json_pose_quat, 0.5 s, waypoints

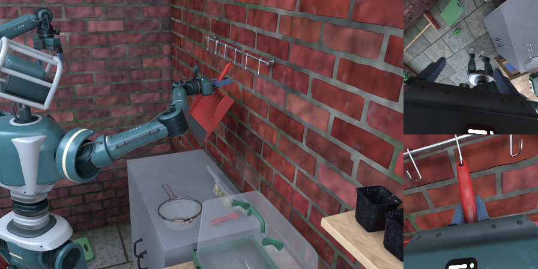R 631 -503 1434, 68 -72 13, -73 -69 0, 22. L 386 229 1460, 0 0 -100, 0 -100 0, 110. Camera -785 -998 1844, 84 36 -41, 40 -91 3
{"right": {"position": [0.631, -0.503, 1.434], "rotation": [0.297, 0.607, -0.260, 0.690], "gripper": 0.022}, "left": {"position": [0.386, 0.229, 1.460], "rotation": [0.000, 1.000, 0.000, 0.000], "gripper": 0.110}}

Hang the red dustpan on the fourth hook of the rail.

{"right": {"position": [0.648, -0.519, 1.433], "rotation": [0.328, 0.499, -0.213, 0.774], "gripper": 0.000}}
